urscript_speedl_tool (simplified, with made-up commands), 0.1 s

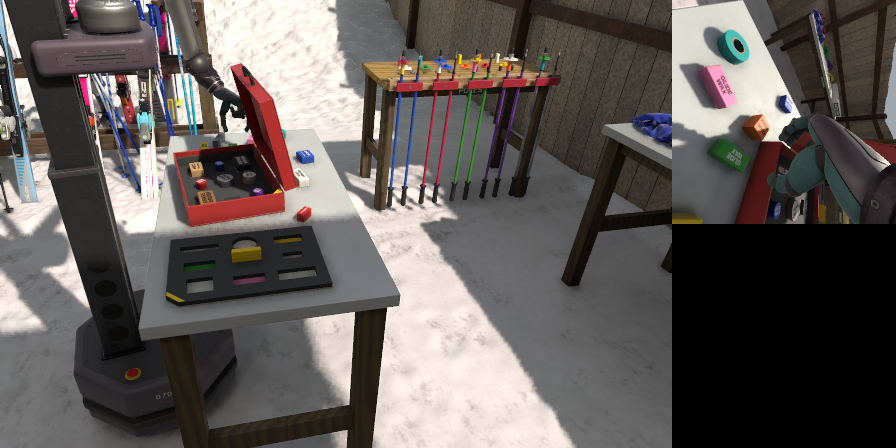R -318 589 1554, 7 87 -49, 99 -1 14, 54, tips 15 12 125, 24 81 125, 6 81 125, -10 40 66, -21 39 59. Base. Camera 1471, 1 52 85, 100 -3 0

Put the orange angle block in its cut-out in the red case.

speedl(in_tool([0.056, 0.120, 0.057, 0.10, 0.00, 0.22]), a=5)
rq_move(113)
set_thumb([0.000, 0.000, 0.000])
set_index([0.000, 0.000, 0.000])
set_middle([0.000, 0.000, 0.000])
set_ring([0.000, 0.000, 0.000])
set_little([0.000, 0.000, 0.000])
set_base([0.000, 0.000, 0.00])
